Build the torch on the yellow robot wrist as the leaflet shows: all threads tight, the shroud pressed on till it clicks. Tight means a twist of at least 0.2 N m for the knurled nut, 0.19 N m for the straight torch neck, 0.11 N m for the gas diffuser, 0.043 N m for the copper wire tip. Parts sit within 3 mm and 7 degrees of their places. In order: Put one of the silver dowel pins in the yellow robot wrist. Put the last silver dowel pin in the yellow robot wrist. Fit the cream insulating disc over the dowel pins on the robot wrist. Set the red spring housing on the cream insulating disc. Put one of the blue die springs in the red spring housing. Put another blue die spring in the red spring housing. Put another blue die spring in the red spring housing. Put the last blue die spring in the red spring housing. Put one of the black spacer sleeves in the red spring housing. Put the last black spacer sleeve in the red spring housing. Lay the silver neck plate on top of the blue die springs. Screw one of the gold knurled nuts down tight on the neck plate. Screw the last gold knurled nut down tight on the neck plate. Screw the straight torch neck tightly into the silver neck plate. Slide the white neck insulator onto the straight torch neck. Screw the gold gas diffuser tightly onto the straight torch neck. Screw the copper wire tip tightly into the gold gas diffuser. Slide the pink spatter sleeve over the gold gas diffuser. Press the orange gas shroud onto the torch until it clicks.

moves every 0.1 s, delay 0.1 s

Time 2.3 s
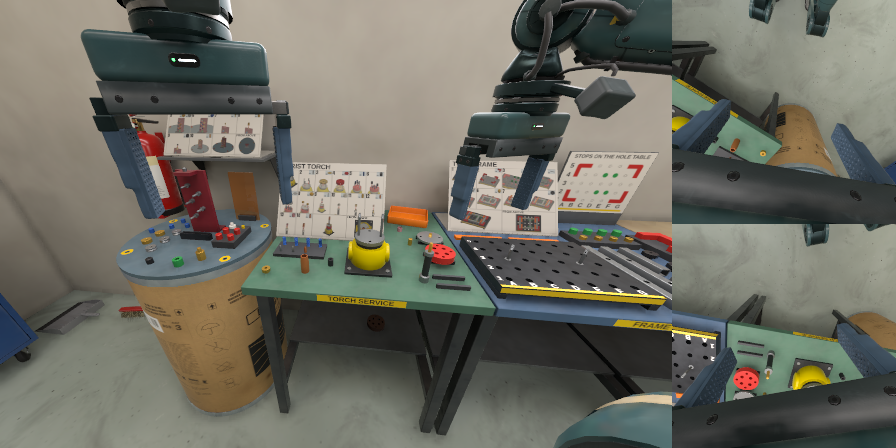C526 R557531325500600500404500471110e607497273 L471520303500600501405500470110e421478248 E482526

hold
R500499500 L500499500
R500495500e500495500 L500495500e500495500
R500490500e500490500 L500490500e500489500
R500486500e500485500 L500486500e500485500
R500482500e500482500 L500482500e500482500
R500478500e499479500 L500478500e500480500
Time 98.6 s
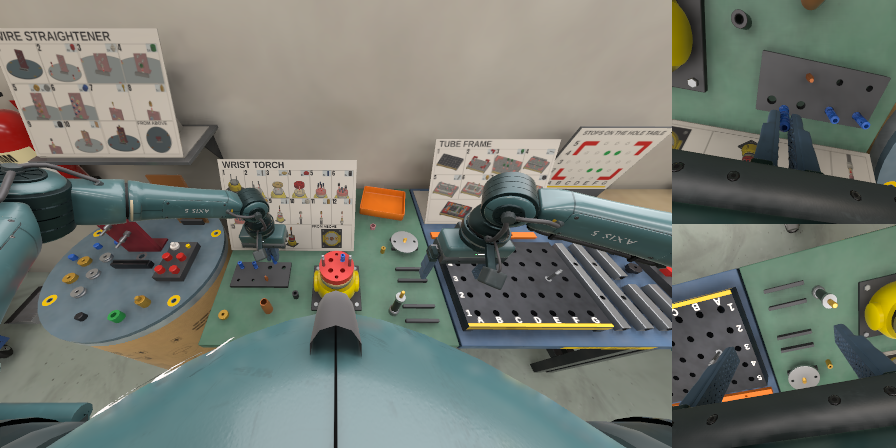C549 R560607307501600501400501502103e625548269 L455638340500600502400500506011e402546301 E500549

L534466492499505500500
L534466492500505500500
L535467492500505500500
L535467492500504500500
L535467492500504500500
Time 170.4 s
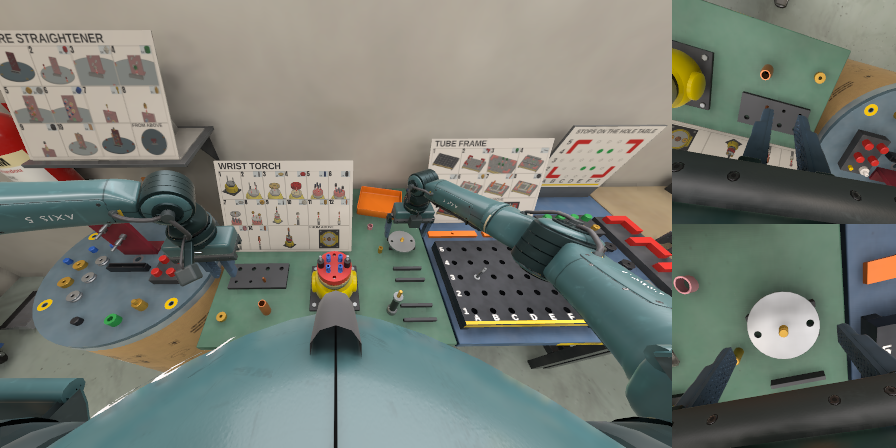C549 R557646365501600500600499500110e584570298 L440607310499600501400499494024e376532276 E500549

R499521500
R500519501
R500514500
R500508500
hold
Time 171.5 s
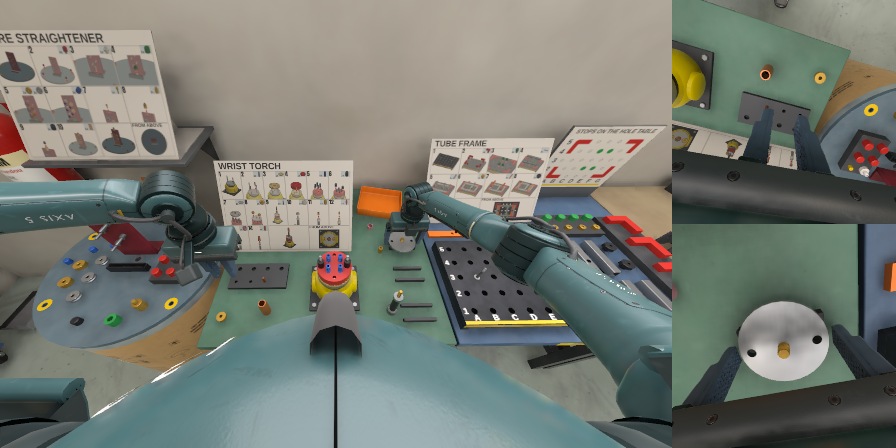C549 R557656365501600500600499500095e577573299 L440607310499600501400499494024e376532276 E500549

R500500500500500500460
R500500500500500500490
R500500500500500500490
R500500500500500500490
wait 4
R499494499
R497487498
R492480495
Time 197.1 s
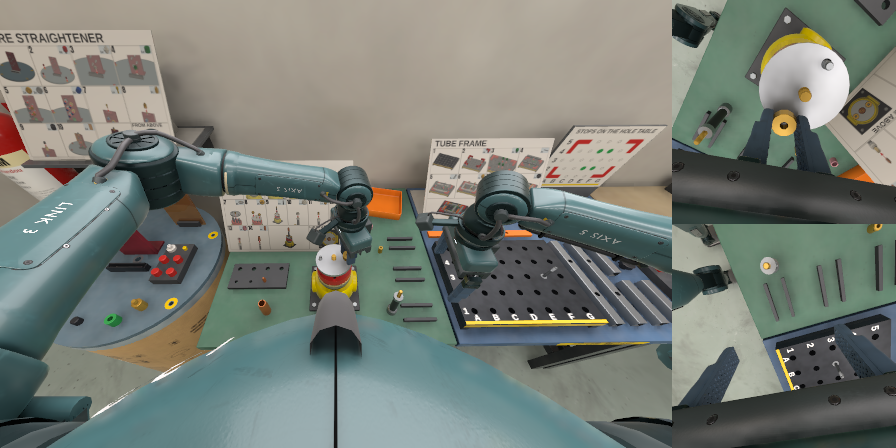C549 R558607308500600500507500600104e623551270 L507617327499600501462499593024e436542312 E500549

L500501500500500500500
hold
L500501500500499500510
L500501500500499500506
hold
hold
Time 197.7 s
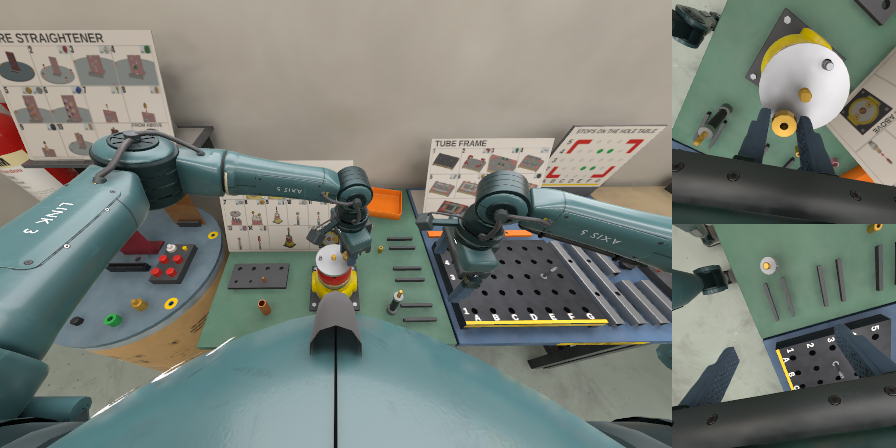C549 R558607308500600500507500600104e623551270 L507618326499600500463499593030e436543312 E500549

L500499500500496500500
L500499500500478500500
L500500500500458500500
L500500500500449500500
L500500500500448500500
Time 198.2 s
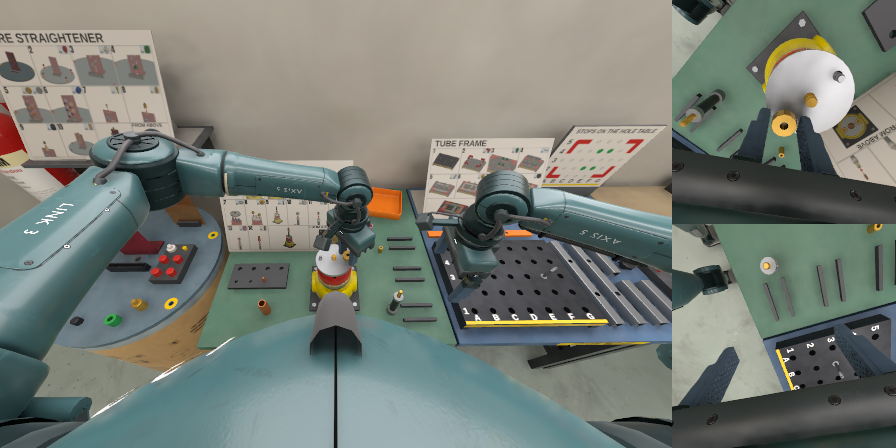C549 R558607308500600500507500600104e623551270 L507617326499600500434499575030e435543312 E500549

L500500500500448500500
L500500500500448500500
L500500500500448500500
L500500500500448500500
L500500500500448501500
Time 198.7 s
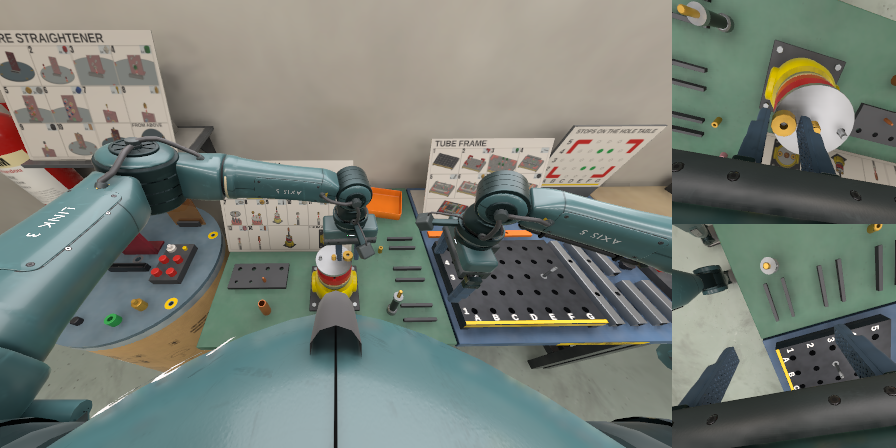C549 R558607308500600500507500600104e623551270 L507617326500600500401500485030e435545312 E500549

L500500500500447501500
L501500500500447500500
L500500500500448500500
L500500500500448500500
L500500500500448500500
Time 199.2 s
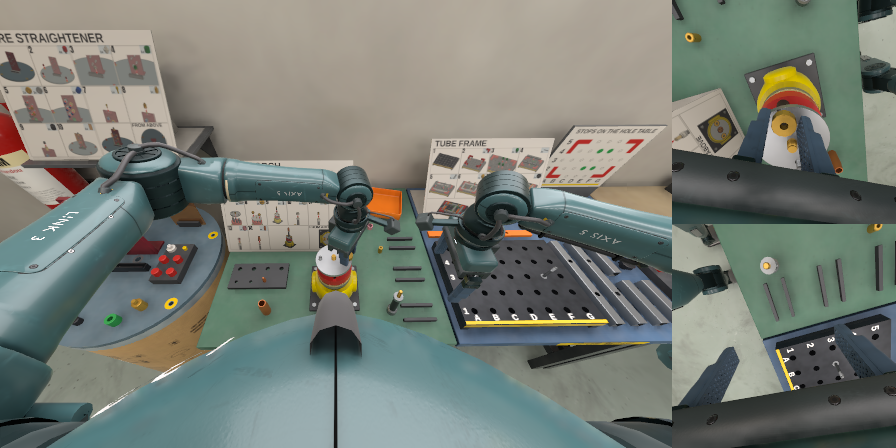C549 R558607308500600500507500600104e623551270 L507617326499600500459500409030e435547312 E500549

L500501500500448500500
L500500500500448500500
L500500500500448501500
L500500500500447501500
L500500500500447500500
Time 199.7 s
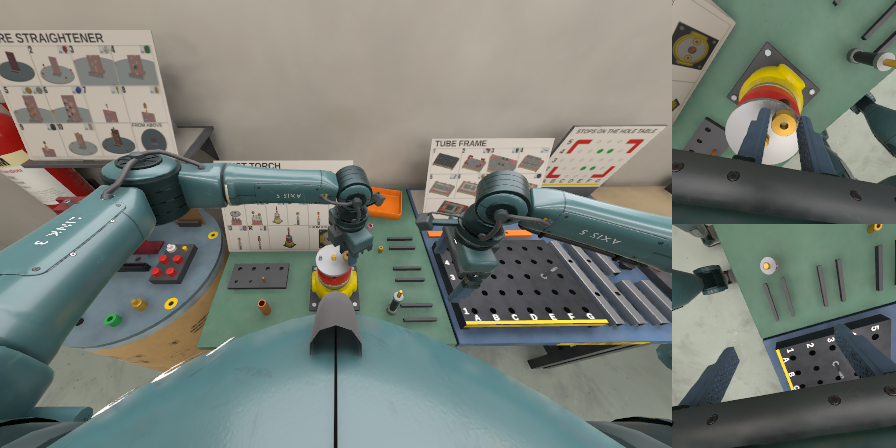C549 R558607308500600500507500600104e623551270 L507617326500600500555500417030e434550311 E500549

L500500500500448500500e500501500
L500500500500448501500
L500500500500448501500
L500500500500448500500
L500500500500448500500
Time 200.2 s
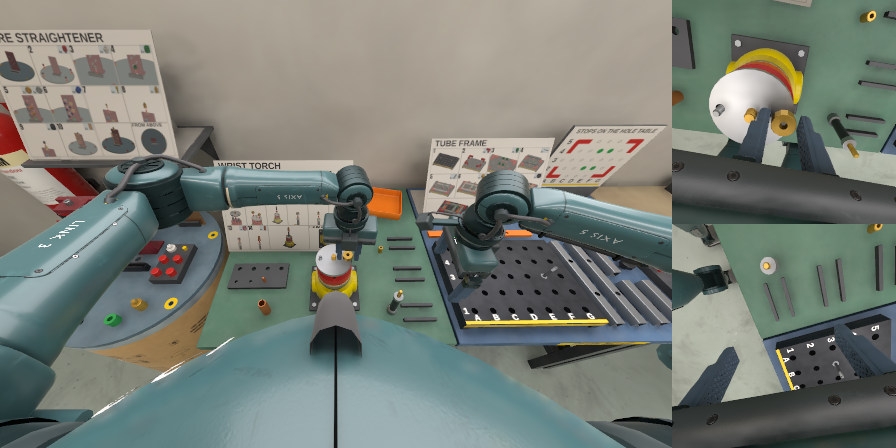C549 R558607308500600500507500600104e623551270 L507617326499600500600501502030e434552311 E500549

L500500500500448500500
L500500500500448501500
L500500500500447501500
L500500500500451500500
L499500500500470500500
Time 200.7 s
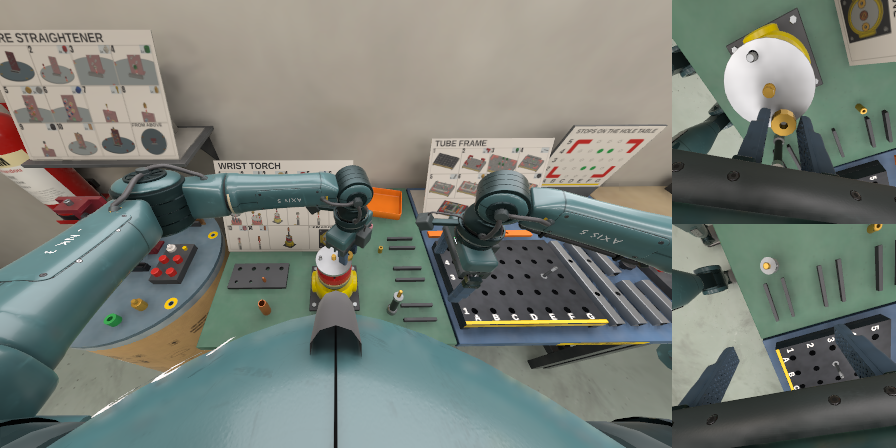C549 R558607308500600500507500600104e623551270 L507617326500600500552500585030e434555310 E500549

L500500500500490500500
hold
L500500500500500500470
hold
hold
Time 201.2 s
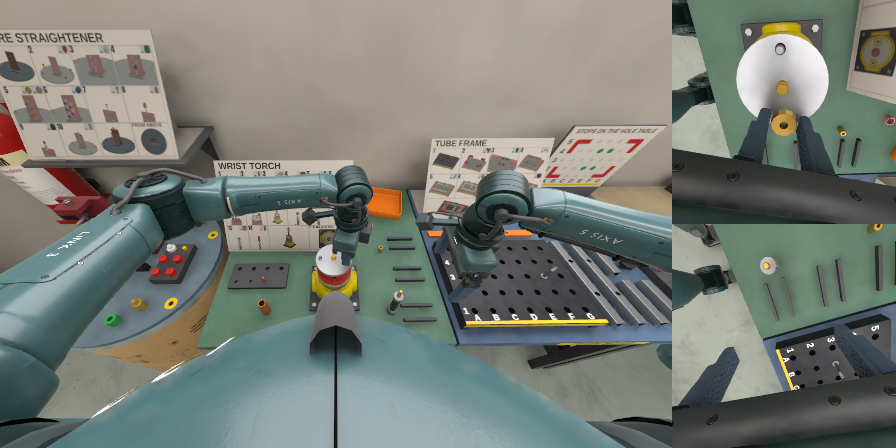C549 R558607308500600500507500600104e623551270 L507617326500600500527500596025e434557310 E500549

hold
L500500501500504500500
L500500500500523500500
L500501500500542500500
L500501500500551500500
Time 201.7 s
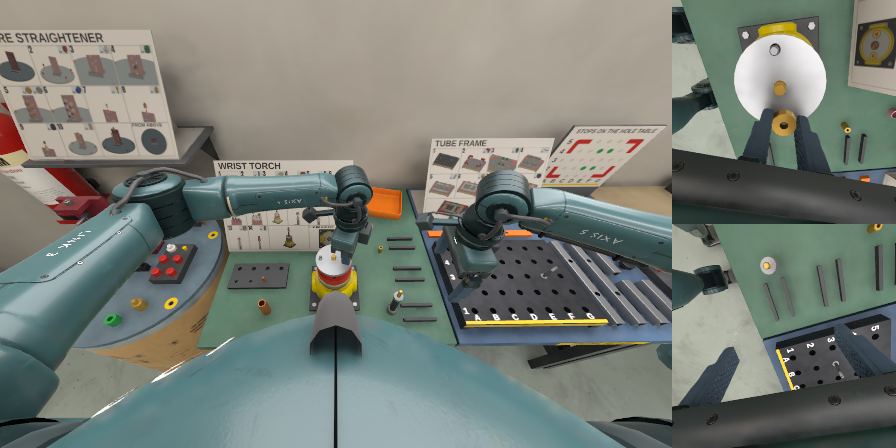C549 R558607308500600500507500600104e623551270 L507617326500600500541500591024e434556310 E500549

L500501500500552500500
L500501500500552500500
L500501500500552499500
L500501500500553499500
L500501500500553500500
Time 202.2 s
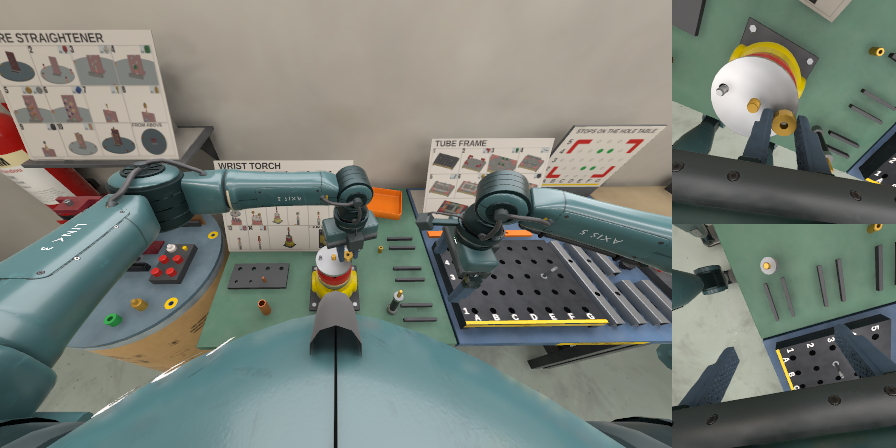C549 R558607308501600500507500600104e623551270 L507617326500600500599500516024e434553311 E500549

L500501500500552500500
L500501500500552499500
L500501500500552499500
L500501500500552500500
L500501500500552500500
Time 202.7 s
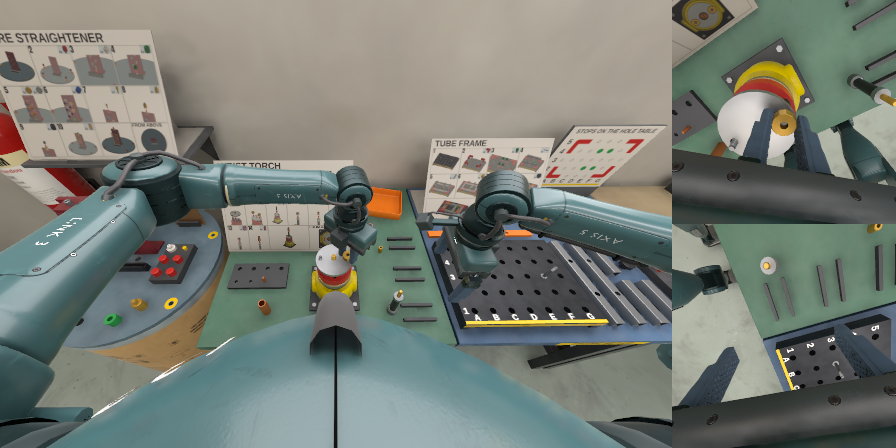C549 R558607308500600500507500600104e623551270 L507617326500600500566500425024e434550311 E500549

L500501500500553500500
L500501500500553500500
L500501500500552499500
L500501500499552499500
L500501500500552500500
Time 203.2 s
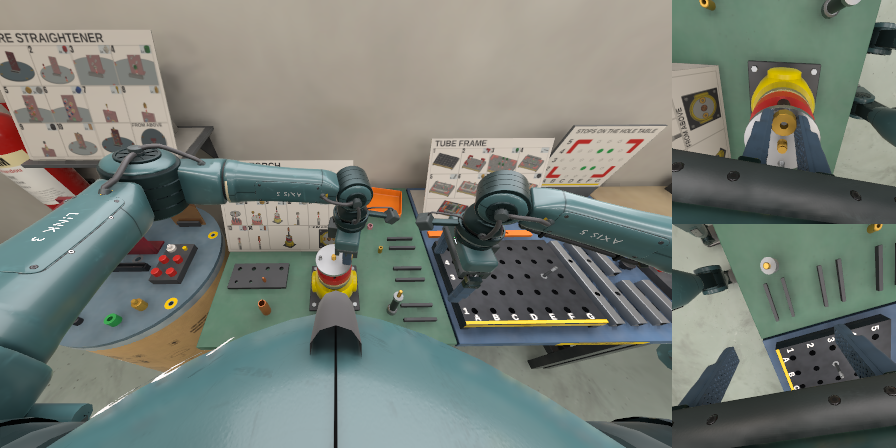C549 R558607308500600500507500600104e623551270 L507617326500600500473500404024e434547312 E500549

L500501500500552500500
L500501500500553500500
L500501500500553500500
L500501500500552500500e502493501
L500501500500552500500
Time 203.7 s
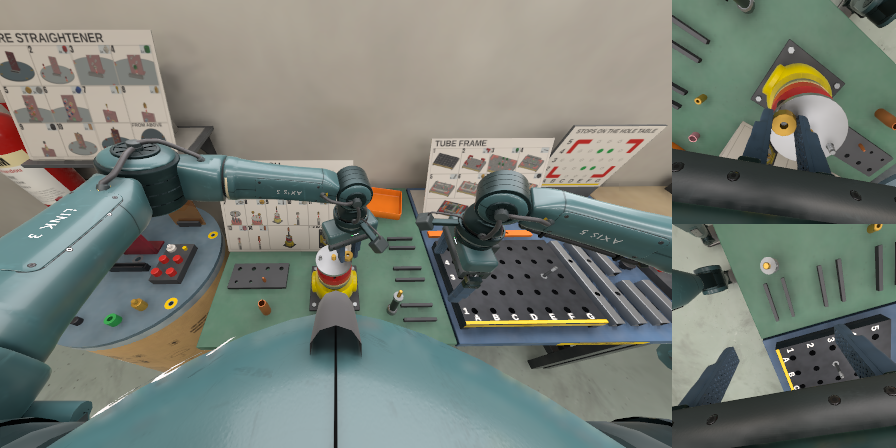C549 R558607308500600500507500600104e623551270 L507617326499600500404500472024e435545312 E500549

L500501500500552499500
L500501500500553499500
L500501500500552500500
L500501500500552500500
L500501500500549500500
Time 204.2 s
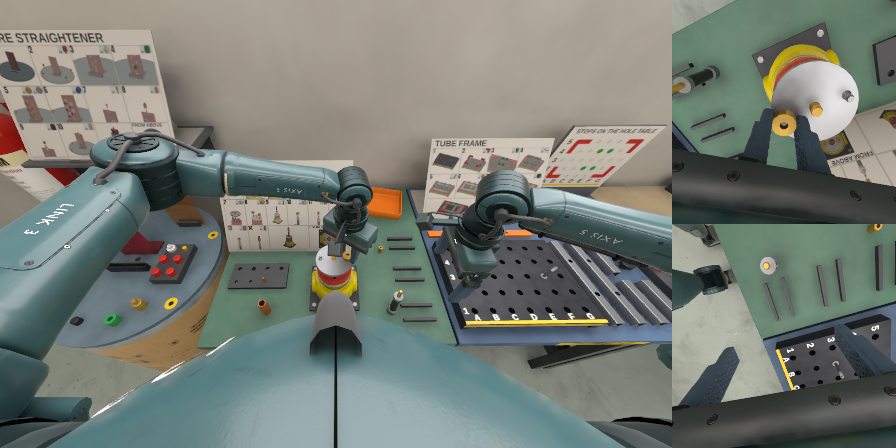C549 R558607308501600500507500600104e623551270 L507618327500600500424499565024e436543312 E500549

L500501500500530500500
L500501500500510500500
hold
hold
L500501500500500500510
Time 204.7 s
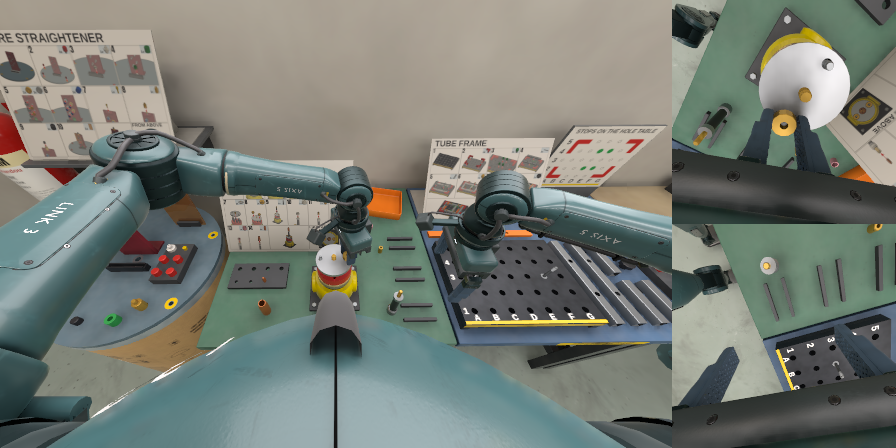C549 R558607308500600500507500600104e623551270 L507618327499600501462499593024e436542312 E500549

L500501500500500500506
hold
hold
hold
hold
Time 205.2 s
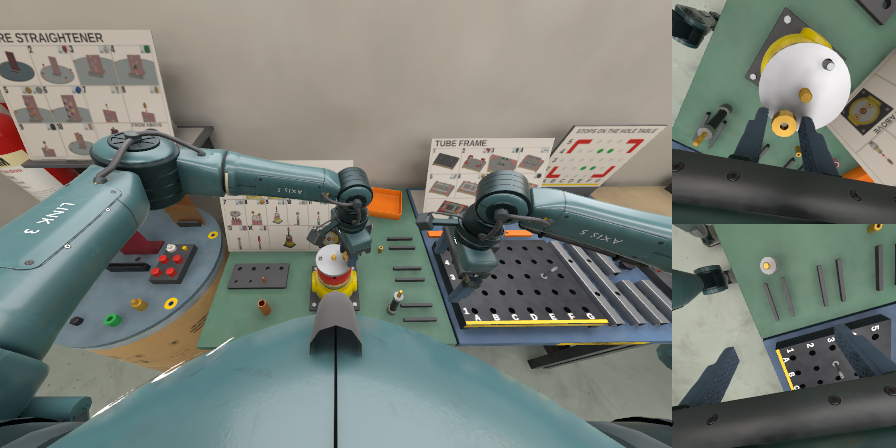C549 R558607308500600500507500600104e623551270 L507618326499600500463499593034e436543312 E500549

hold
hold
L500500500500496500500
L500500500500477500500
L500500500500458500500
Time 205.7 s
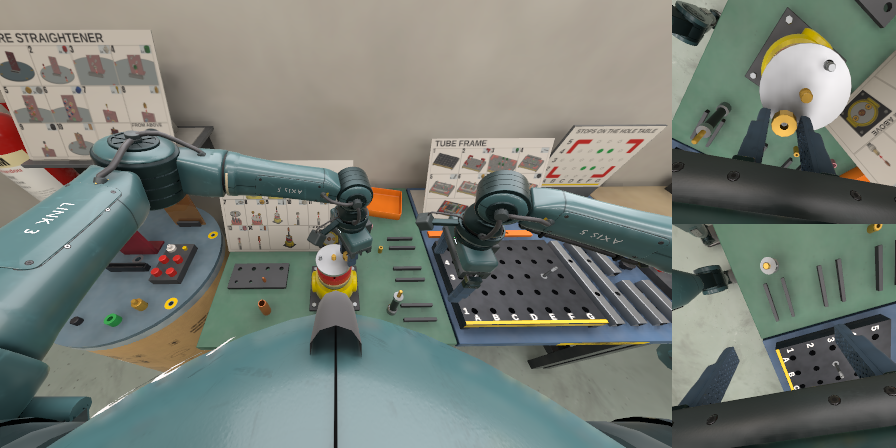C549 R558607308500600500507500600104e623551270 L507618326499600500456499590030e436543312 E500549

L500500500500450500500
L500500500500448500500
L500500500500447500500
L500500500500448500500
L500500500500448500500
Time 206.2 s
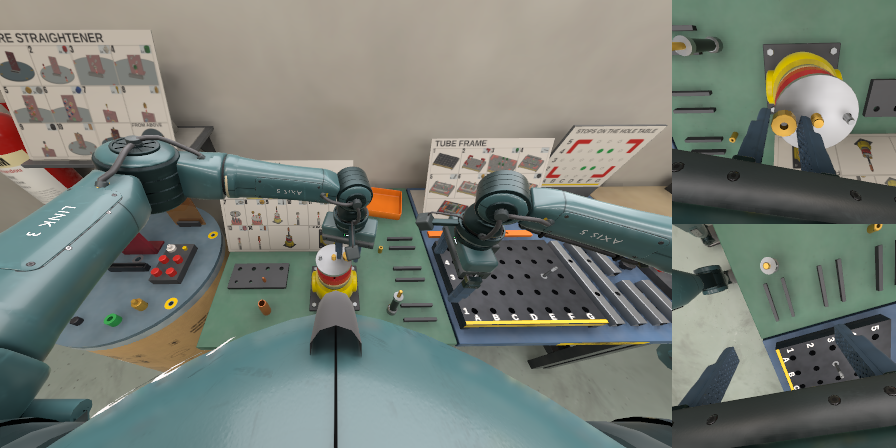C549 R558607308500600500507500600104e623551270 L507618326500600500401500515030e435544312 E500549

L500500500500448500500
L500500500500448500500
L500500500500448500500
L500500500500448500500
L500500500500447500500
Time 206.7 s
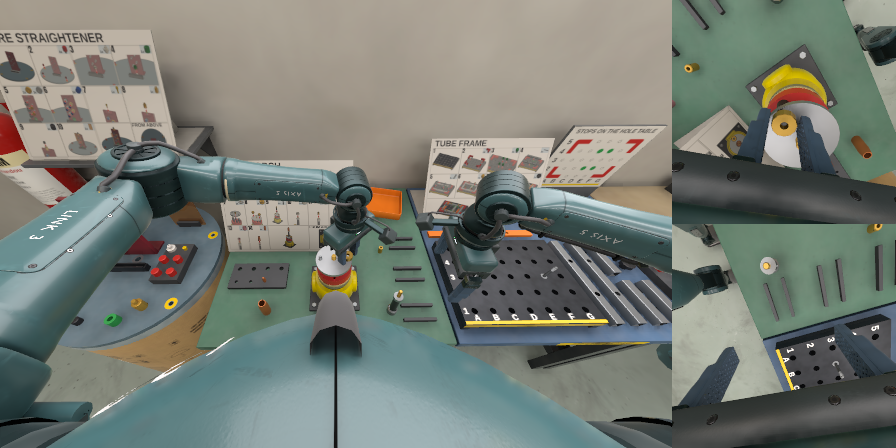C549 R558607308500600500507500600104e623551270 L507618327500600500434500425030e435546312 E500549

L500500500500447500500
L500500500500448501500e502501500
L500500499499448501500
L500500500500448500500
L500500500500448500500
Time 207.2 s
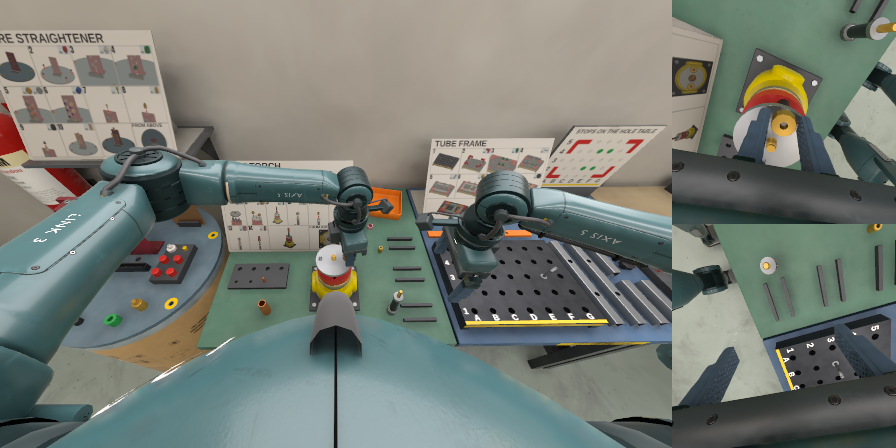C549 R558607308500600500507500600104e623551270 L507618326499600500528500404030e435548312 E500549

L500500500500448500500
L500500500500448501500
L500500500500448501500
L500500500500448500500
L500500500500448500500
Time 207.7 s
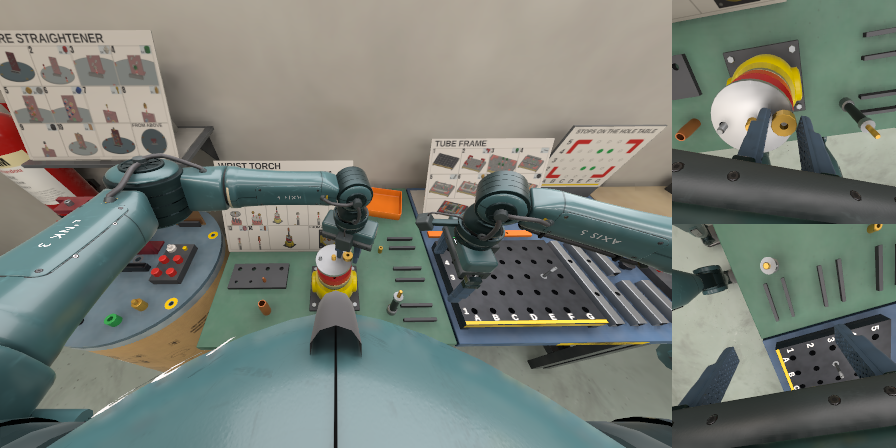C549 R558607308500600500507500600104e623551270 L507618326500600500596500472030e434551311 E500549

L500500500500448501500
L500500500500448501500
L500500500500448500500
L500500500500447500500
L500500501500447501500
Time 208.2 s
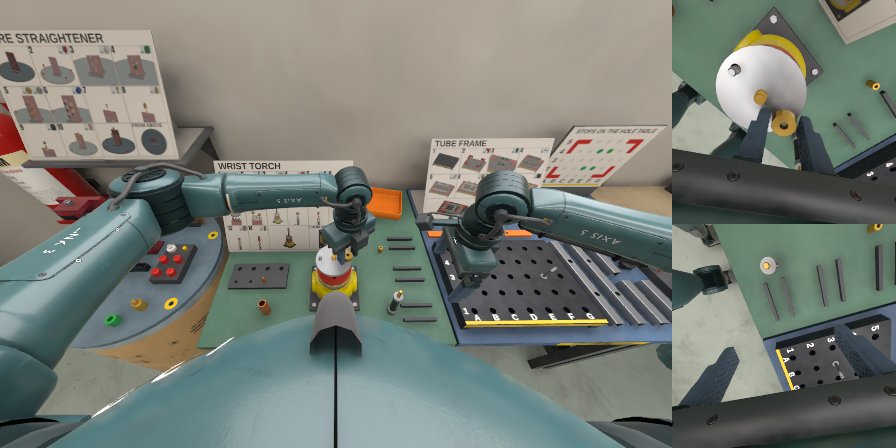C549 R558607308500600500507500600104e623551270 L507618326500600500575500566030e434554310 E500549

L500500500500452501500
L500500500500470500500
hold
hold
L500500500500500500470
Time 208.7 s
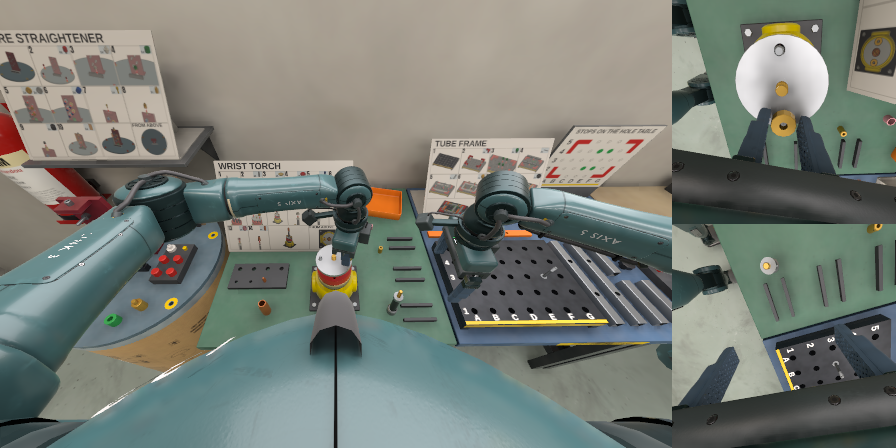C549 R558607308501600500507500600104e623551270 L507618326500600500528500596030e434557309 E500549

hold
hold
hold
L500500500500504500500
L500500500500523500500
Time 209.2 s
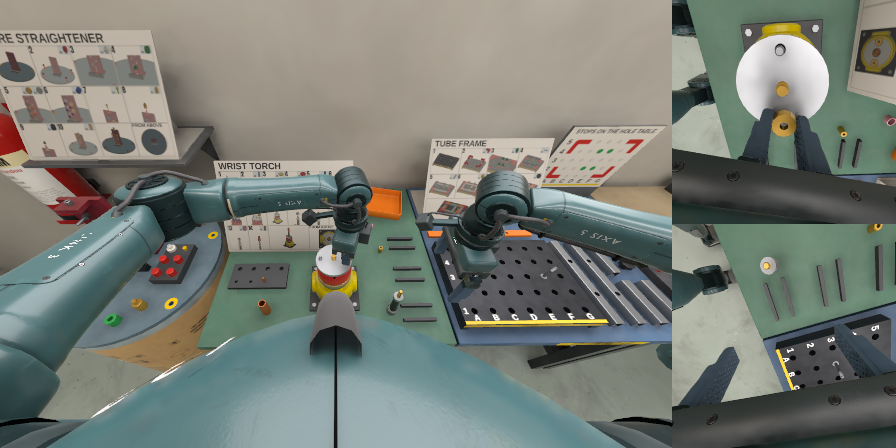C549 R558607308500600500507500600104e623551270 L507618326500600500528500596024e434557309 E500549

L500500500500542500500
L500500500500550500500
L500500500500552500500
L500500500500553499500
L500500500500552499500
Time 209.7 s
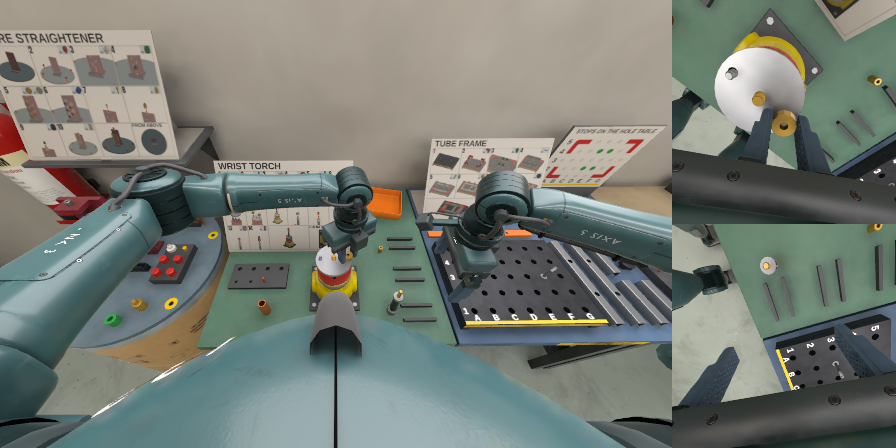C549 R558607308500600500507500600104e623551270 L507618326499600500590501544024e434554310 E500549

L500500500500552499500
L500500500500552500500
L500500500500553500500
L500500500500553499500
L500500500500552499500
